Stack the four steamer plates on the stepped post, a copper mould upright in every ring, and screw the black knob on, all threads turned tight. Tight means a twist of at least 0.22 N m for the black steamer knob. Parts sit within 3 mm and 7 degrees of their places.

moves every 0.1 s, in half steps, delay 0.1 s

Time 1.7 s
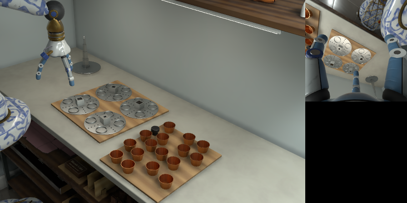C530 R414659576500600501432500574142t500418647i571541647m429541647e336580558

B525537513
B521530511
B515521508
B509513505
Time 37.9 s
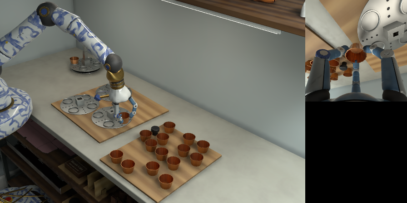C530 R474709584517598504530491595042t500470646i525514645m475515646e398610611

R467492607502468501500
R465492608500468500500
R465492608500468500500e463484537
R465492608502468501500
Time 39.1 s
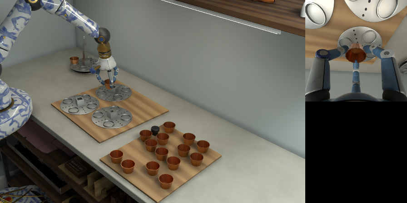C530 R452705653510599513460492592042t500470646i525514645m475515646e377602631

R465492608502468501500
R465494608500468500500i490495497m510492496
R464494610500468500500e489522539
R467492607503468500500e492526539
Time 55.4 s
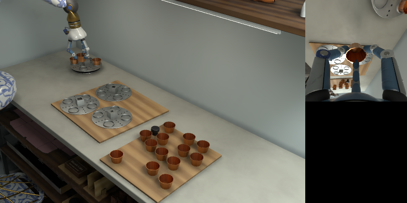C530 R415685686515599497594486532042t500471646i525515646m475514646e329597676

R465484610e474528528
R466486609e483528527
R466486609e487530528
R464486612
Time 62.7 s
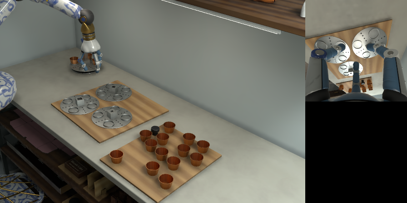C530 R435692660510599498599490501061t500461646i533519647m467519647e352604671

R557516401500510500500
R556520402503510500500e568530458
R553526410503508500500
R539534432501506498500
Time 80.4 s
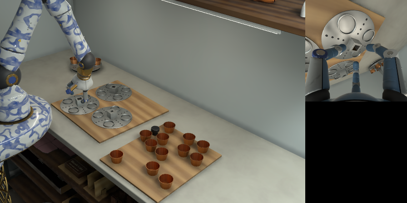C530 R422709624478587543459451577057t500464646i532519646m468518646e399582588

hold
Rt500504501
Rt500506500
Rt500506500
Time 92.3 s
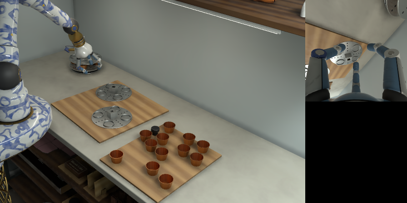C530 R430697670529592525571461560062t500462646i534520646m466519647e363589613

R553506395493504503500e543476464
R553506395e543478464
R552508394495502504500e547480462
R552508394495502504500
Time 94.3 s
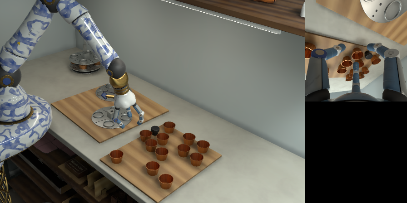C530 R484704561521597511578477558062t500462646i534520646m466519647e414586575

R551506399494502501500
R552508397494504501500
R552506397496504502500
R552506397496502502500
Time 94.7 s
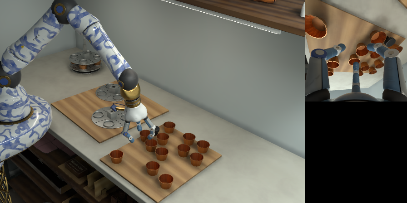C530 R495705539519598507580480557062t500462646i534520646m466519647e425594568

R553506395494502501500
R552506397
R551506399497504500500
R552508394497504500500
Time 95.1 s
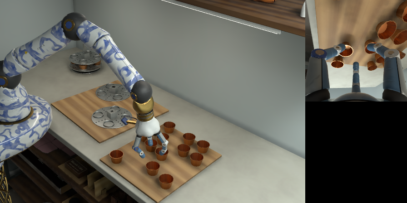C530 R506706517518598505581483556062t500462646i534520646m466519647e435605557

R551508399496502499500e536576440
R547508408496502499500
R535512434497502500500
R523516458
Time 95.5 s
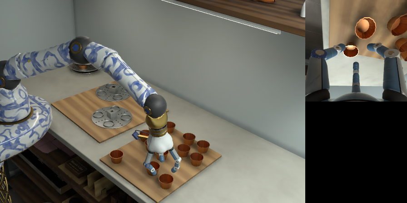C530 R515708497516599502582486555062t500462646i534520646m466519647e443621544

R510510483
hold
R502500501
R502500501498500499500
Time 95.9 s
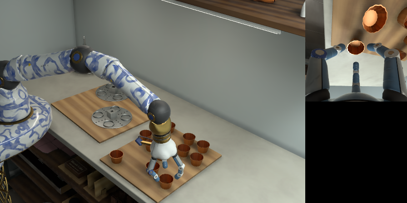C530 R517710494516599502582486555062t500462646i534520646m466519647e444627539

hold
hold
R500516500
R500534500
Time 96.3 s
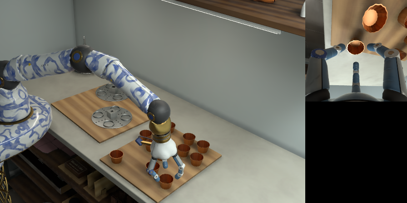C530 R517710494516599501582486555062t500462646i534520646m466519647e444627539

R499540502
R499532502
R499518502
hold
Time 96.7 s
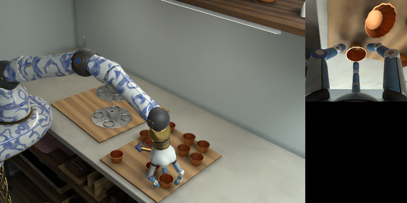C530 R517718494516599501582486555062t500462646i534520646m466519647e445630539

hold
hold
Rt500505500i495497500m505498500
Rt500511500i491495500m510495500
Rt500511500i490494500m510494500
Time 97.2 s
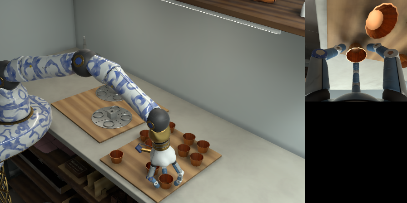C530 R517718494516599501582486555056t500464646i532518646m469518647e445630539

Rt500511500i490494500m510494500
Rt500502499i496498499m503498499
Rt500505497i491495496m509495496
Rt500509495i486492493m514492493
Ri487493494
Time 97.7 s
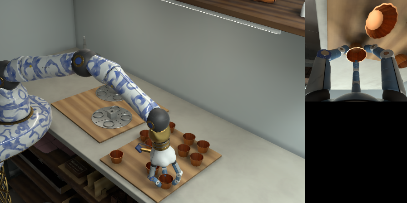C530 R517718494516599501582486555044t500471647i527515647m474515647e445630539

R499488502m513494495
R499466502t500509497
R495442521m512494495
R486428549
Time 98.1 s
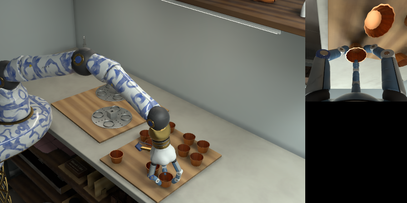C530 R517715494516599501582486555042t500471646i526514646m475514646e444628539

R482420573500498500500
R481420578
R482434566
R486452549
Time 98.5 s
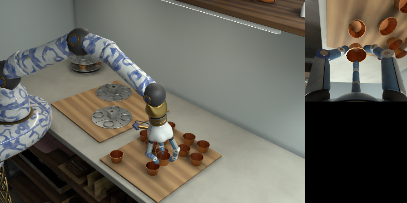C530 R514699507517599501582485556042t500471646i526514646m475514646e440613550

R492472531
hold
hold
R500498500502498501500
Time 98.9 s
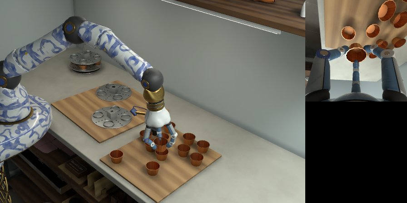C530 R512693514517599501582486556042t500471646i526514646m475514646e436607555

R500498500
hold
B500502500
B500508500
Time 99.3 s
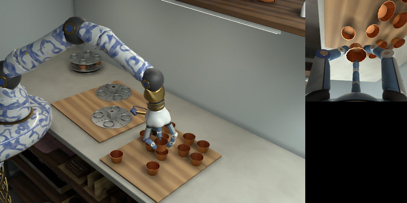C530 R512693514516599502581486556042t500471646i526514646m475514646e436607554

B500516500
B500526500
B501534500
B501542500
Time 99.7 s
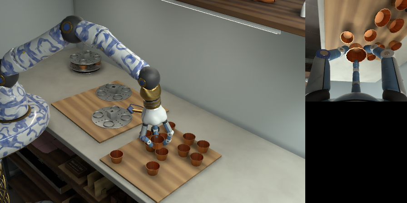C530 R508693518516599502581486556042t500471646i526514646m475514646e432607559

B501548501
B501554500
R498498503498500499500 B501557500
R500500500 B501560500
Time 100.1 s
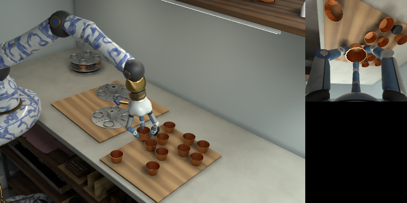C530 R494693532516599502581486557042t500471646i526514646m475514646e419607573

B501562501
B501561501
B500557500
B500555500
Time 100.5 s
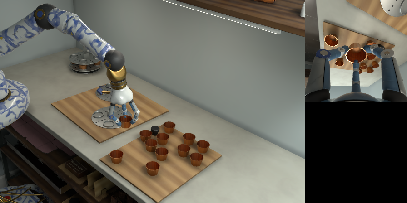C530 R479692549516599502581486557042t500471646i526514646m475514646e401607591

B501550500
B501544500
B501536500
B500527500
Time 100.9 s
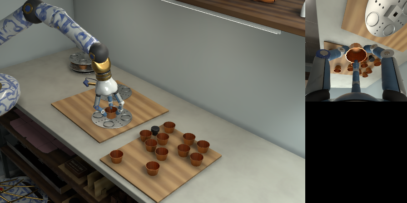C530 R462692566516599501581486557042t500471646i526514646m475514646e387607606

B500519500
B500509500
hold
hold
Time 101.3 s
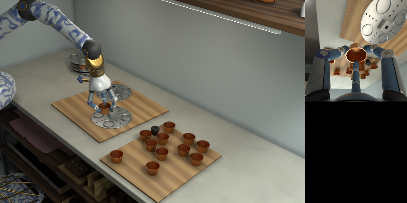C530 R456692572516599501581486557042t500471646i526514646m475514646e381607612

hold
hold
hold
R493490517
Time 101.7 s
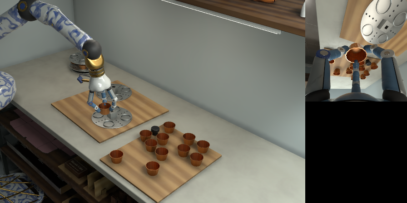C530 R457693572516599502581486557042t500471646i526514646m475514646e381607612

R485482538
R475480568500498500500
R467486590
R463490602
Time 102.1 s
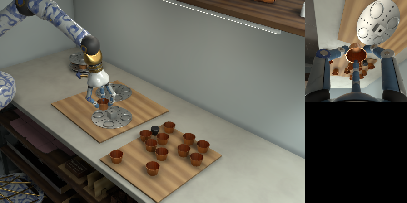C530 R454690579517599502581485557042t500471646i526514646m475514646e377602617

R461490608499498502500
R461490605
R461490605502498501500
R460490607502498501500e452474552
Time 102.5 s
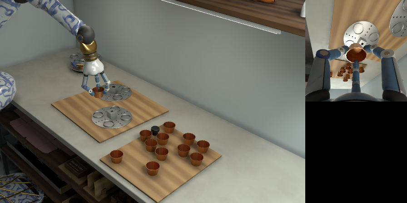C530 R446688601517599501580486558042t500471646i526514646m475514646e367593629

R461490608
R461490608500498503500
R461490605
R461490605
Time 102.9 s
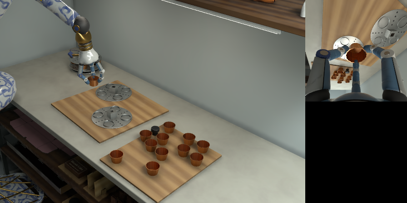C530 R439686621517599502580485559042t500471646i526514646m475514646e357588639

R461490608500498500500
R462490606m513495495
R461490608
R462490606500498503500
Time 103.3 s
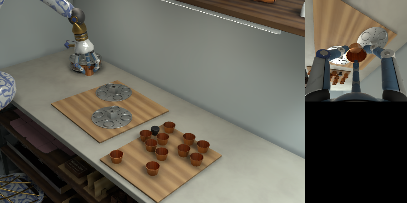C530 R430684645517599502579485560042t500471646i526514646m475514646e348585646

R461490608502496501500
R462490603e466502537
R461490605500498500500e467506538
R461490608e471510536
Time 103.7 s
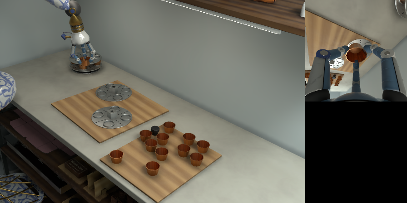C530 R422682667516599503578486561042t500472646i526514646m475515646e340584652

R462490606502498501500e475510534
R461490605502498501500
R461492605
R461492605500498500500m512494496
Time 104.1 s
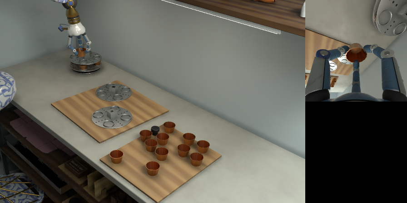C530 R414680690516599503577486562042t500472646i526514646m475515646e335586660

R462490606
R462490606
R461492608502498501500
R461492608502496501500
